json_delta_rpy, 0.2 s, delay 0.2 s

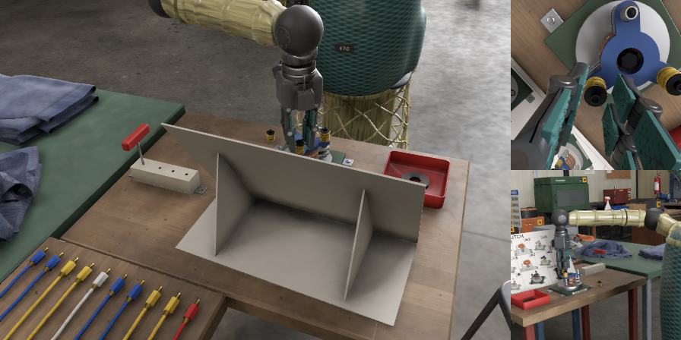R 786 43 115, 0 0 -100, -56 83 0, 26. Camera 1534 290 658, -71 -34 -62, -38 92 -7

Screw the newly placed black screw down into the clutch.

{"arm": {"position": {"x": 0.3, "y": -0.8, "z": -0.6}, "grip": 0.00}}
